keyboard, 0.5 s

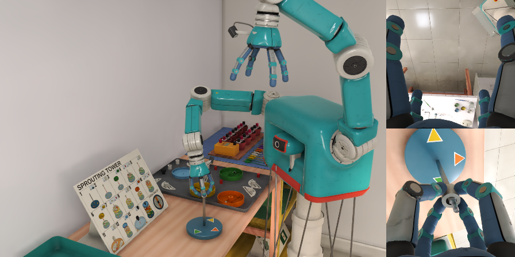R 28 744 1438, 18 98 -13, 10 -15 -98, 16, tips 0 -16 122, 15 0 123, 0 14 123, -15 0 123. L 167 200 1017, -9 100 -3, -28 0 96, 126, tips 0 73 123, 73 0 123, 0 -73 123, -73 0 123. Base. Camera 916, -1 31 95, 100 2 0

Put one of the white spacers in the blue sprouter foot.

R> a1 f18 w1 k12 l14 x14 thumb 0 -1 1 index 1 1 1 middle 0 1 1 ring -1 1 1
